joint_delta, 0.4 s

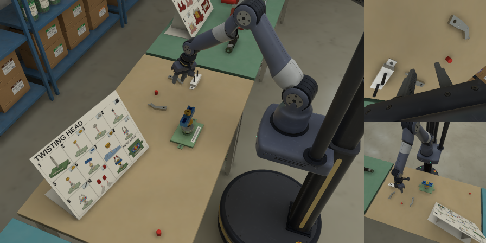R joints 13 50 79 7 34 18, 615 -116 95, 30 0 -95, 57 80 18, 42. Torso joints 590. Base. Camera 152 1077 1152, 24 -64 -73, -94 -35 0

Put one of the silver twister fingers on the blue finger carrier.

R582603369589480067500 B500500500
